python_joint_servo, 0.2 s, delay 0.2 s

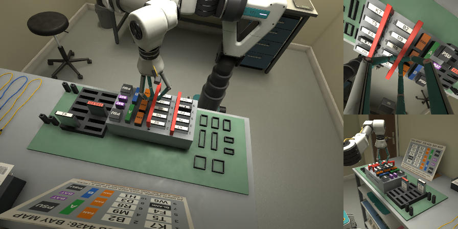R joints 93 79 -74 131 102 -98 145, 439 -338 984, 1 7 -100, -3 -100 -8, 6, tips 0 -17 198, 5 3 197, -5 3 196. Torso joints 309. Base. Camera 870 -250 1538, -56 -1 -83, -16 98 10
arm.servo_j([1.622, 1.370, -1.292, 2.282, 1.776, -1.709, 2.537])
arm.gripper.move(0.006)
arm.move_thumb(0.000, -0.017, 0.198)
arm.move_index(0.005, 0.003, 0.197)
arm.move_middle(-0.005, 0.003, 0.196)
torso.move(0.309)
base.move(0.000, 0.000, 0.000)

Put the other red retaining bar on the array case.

arm.servo_j([1.587, 1.385, -1.309, 2.293, 1.743, -1.664, 2.525])
arm.gripper.move(0.025)
arm.move_thumb(0.000, 0.016, 0.183)
arm.move_index(-0.006, -0.020, 0.187)
arm.move_middle(0.004, -0.019, 0.188)
